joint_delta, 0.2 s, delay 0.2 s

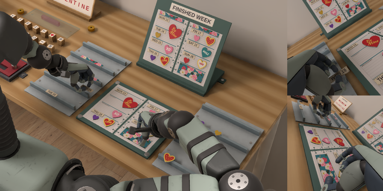R joints 129 69 55 136 38 -3 -45, 391 -139 31, -16 34 -93, 85 52 4, 22, tips 13 16 90, 13 63 92, 5 37 62, -8 34 55. L joints 130 43 51 124 35 11 -14, 483 95 32, -5 -37 -93, -99 14 -1, 3, tips 14 -27 90, 15 -48 92, 5 -36 58, -8 -35 51. Torso joints 548. Base. Camera -338 -545 1011, 63 34 -70, 47 -88 0

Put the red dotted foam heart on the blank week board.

R581673480460646369347501t500501500i500499500m500500500r500500499 L474375534492507554611497t500497500i501502498r500500500 B500500500
